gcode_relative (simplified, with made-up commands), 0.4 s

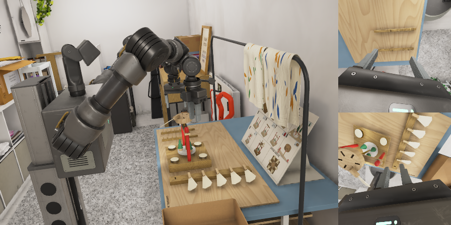R 501 -71 1011, 0 1 -100, 51 -86 -1, 28. L 467 367 931, 0 0 -100, -96 28 0, 88. Base. Camera 349 -1137 1407, 5 95 -32, 99 -8 -11

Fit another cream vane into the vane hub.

T1 G91 G1 X40.0 Y-77.8 Z-66.3
